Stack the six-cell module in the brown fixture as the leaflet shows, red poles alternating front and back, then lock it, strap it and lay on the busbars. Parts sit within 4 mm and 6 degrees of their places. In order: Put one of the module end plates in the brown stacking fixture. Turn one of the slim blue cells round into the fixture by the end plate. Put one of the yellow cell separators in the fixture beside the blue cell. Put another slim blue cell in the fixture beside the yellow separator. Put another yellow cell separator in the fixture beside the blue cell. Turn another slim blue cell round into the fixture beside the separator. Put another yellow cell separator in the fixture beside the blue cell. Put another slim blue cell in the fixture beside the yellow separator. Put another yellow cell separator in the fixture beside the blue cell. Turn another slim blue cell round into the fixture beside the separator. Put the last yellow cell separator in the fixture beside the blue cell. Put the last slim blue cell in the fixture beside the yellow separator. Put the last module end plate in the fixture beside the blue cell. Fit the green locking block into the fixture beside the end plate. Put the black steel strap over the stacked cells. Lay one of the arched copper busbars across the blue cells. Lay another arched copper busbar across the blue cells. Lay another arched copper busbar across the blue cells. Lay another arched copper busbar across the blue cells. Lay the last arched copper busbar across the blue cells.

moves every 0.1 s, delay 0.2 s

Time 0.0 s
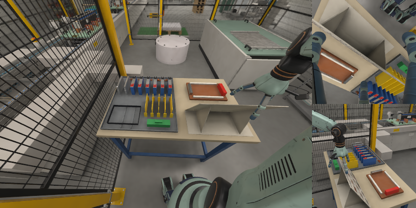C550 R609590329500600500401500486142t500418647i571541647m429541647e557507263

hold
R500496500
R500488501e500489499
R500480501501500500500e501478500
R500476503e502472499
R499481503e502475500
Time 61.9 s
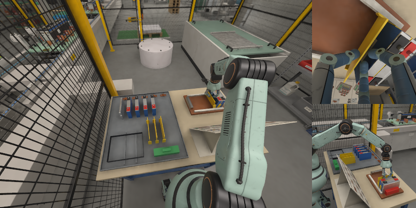C550 R612648398530595503594470514019t500483646i515509647m485508647e570548323

R499492500502500484500
R502494501502500486500
R506496501502500488500
R507498501501500492500
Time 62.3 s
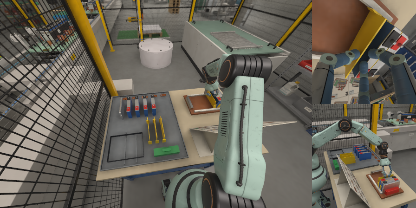C550 R613644399550586506586450513019t500483646i515509647m485508647e565545323

R507498501500500496500
R505494500500500502500
R501488500499500507500
R497483499498500510500
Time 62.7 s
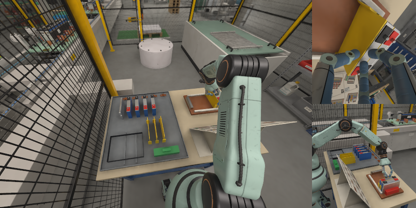C550 R616643399555583507582445512019t500483646i515509647m485508647e565545322

R492484499498499512500t500494501i505503500m495503500
R487488499496495509500t500483501i514508500m485509500
R480494498494488504500t500484500
R464497496489476503500
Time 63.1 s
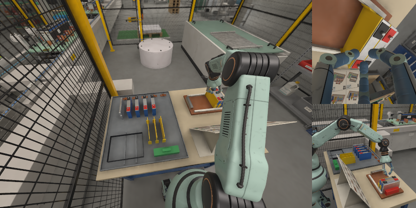C550 R612636399542591505589458517029t500477647i519511647m481511647e566542320

R449496494485465503500
R440497492483458504500
R434498491482454505500
R435500491483454505500
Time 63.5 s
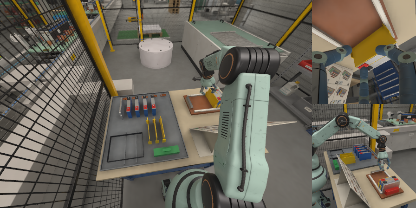C550 R591635396535593505570470564052t500466647i529517647m470517647e558536317

R434502491483452505500
R433502491485452505500
R432502491486451506500
R433501492487451506500
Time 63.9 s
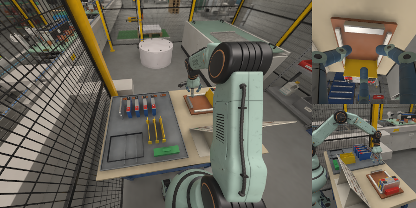C550 R562635392526597504510494599052t500466647i529517647m470517647e547533314

R433501492489450506500
R433502491490451506500
R432502491491450506500
R433504492493450507500
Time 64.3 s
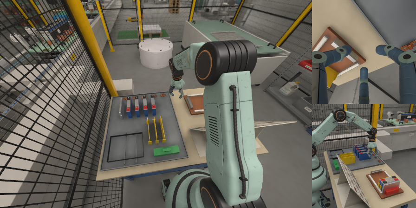C550 R533636389516599502440508580052t500466647i529517647m470517647e537532313

R434507492494450507500
R438510492495453507500
R444512493497458506500
R460511495498470505500
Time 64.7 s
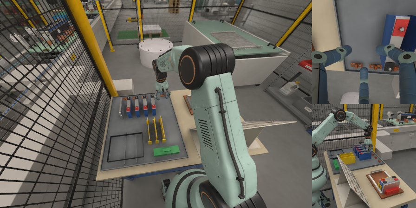C550 R508638386507600501404507527052t500466647i529517647m470517647e529534312

R475507497499481504500
R489504499500491502500
hold
R500500500
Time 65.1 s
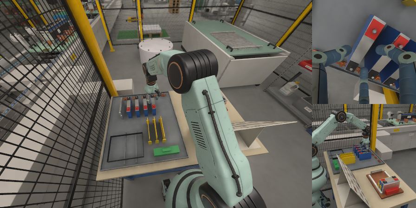C550 R492642384501600499401501487052t500466647i529517647m470517647e522539314

hold
R500501500
R501509501500500501500
R502518501
R502522501500500501500
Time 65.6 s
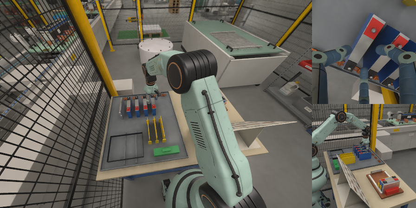C550 R492644384500600500401500486052t500466647i529517647m470517647e522539314

R501521501
R501513500
hold
hold
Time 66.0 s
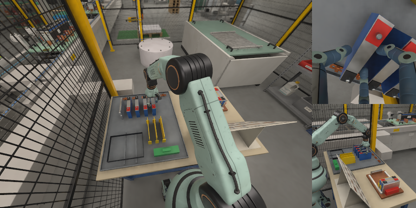C550 R492652384499600500401499486052t500466647i529517647m470517647e521543317

Rt500506500i494497500m506497500
Rt500512500i489494500m511494500
Rt500512500i489494500m511494500
Rt500512500m510494500
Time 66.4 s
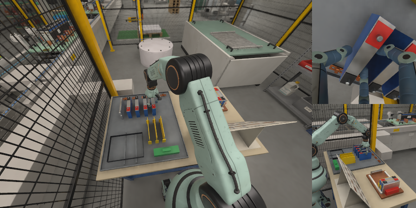C550 R492652384499600500401499486043t500471647i525515647m474515647e521543317

Rt500510495i487491493m512492493
Rt500522488i474483482m525484483
Rt500529482i468478474m530479475
Rt500530482i476479479m523480480
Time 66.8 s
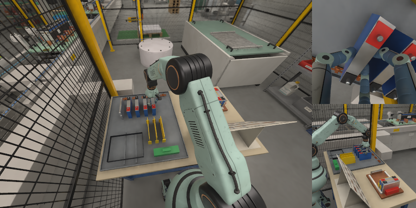C550 R492652384500600500401499486026t500475647i514512645m486512644e521543317

Rt500532481i487480486m513481487
Rt500530482i489480487m511480488
Ri489479487
Ri490478487m510479488
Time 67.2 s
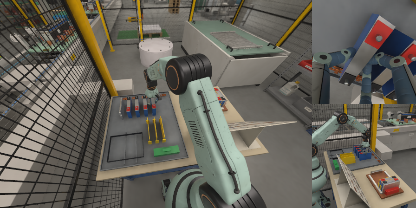C550 R492652384500600500401500486018t500474646i506511641m493511640e521543317

hold
R500498500t500531482i491478488m509479489
Ri492477489m508478490
hold
Ri493477489m506478490
Rt500533481i494477489m505478490
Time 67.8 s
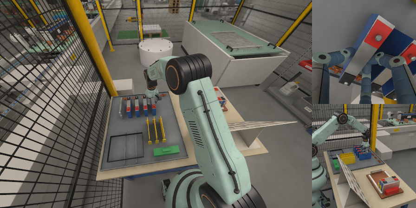C550 R492652384499600500401499486018t500473646i506510641m494510641e521543317

hold
R501494500i496476490m504477491
R500486500
R504475501500501500500t500533480i497476490m502477491
R511462501500502500500
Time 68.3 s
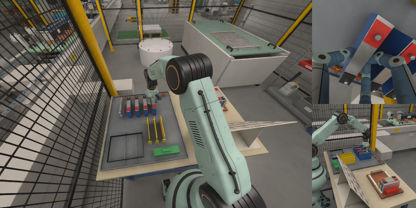C550 R492650384499600500401499486018t500473646i507509641m493509641e522542316

R524459503500508499500t500534480i498476491m501476491
R539464504500516498500
R550475506501527497500
R554486507501540496500
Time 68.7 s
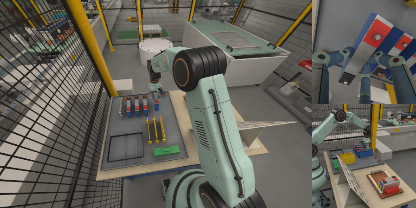C550 R503635385500600500400500499017t500472646i507508641m493508641e528534312

R555494506502549496500
R554497507503552496500
R553498506503552496500
R553498506504552496500t500535479i499477491m501477492
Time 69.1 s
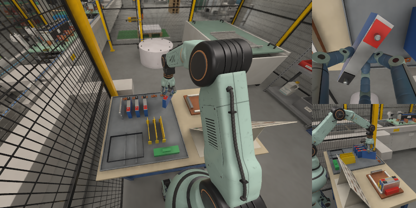C550 R526632388505600501422503563018t500472646i507508642m493508641e538531311

R553498507505552495500
R553497507506552495500
R552498506507551496500
R553498506508552496500
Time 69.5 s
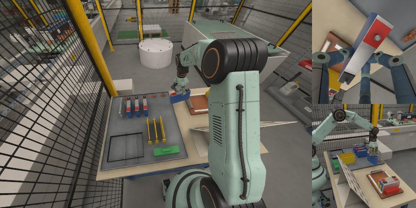C550 R550632391512599501489500599018t500472646i507508642m493508642e546531312

R553498506509552496500
R553497507510551496500
R555499507511551497500
R558504507511549497500
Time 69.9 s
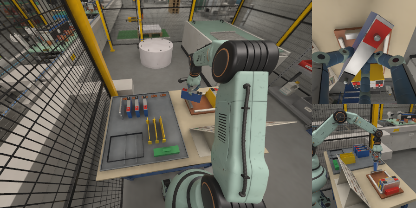C550 R573632394519598502561486578018t500471646i507508642m493508642e554533314

R558510507510541497500t500536478i500477492m500478492
R554515506508531498500
R542514505505520498500t500533483i480485481m520485481
R527510503503512499500
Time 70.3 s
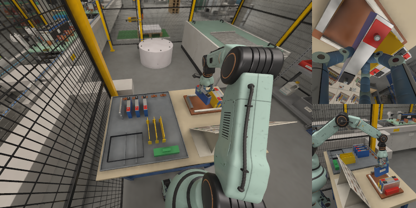C550 R598637397524597503594476525018t500471646i507508642m493508642e564539318

R514505502502506499500
Rt500531484i482482482m517483483
hold
R499497499
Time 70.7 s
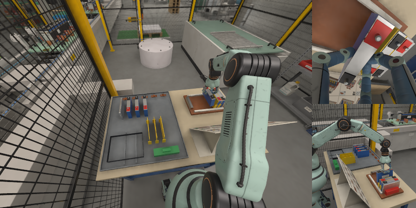C550 R606641398525597503596474513017t500473646i506510641m494510641e568543320

hold
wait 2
R499498499
hold
hold
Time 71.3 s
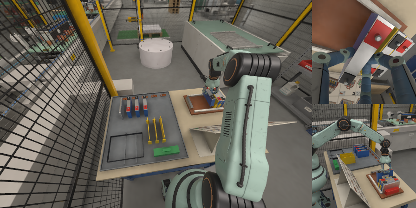C550 R606641398526597503596474514017t500473646i506510641m494510641e568543320

Ri483481482m516482483
hold
R500498500
R501502500500500501500
R502507500499500502500
R503511500
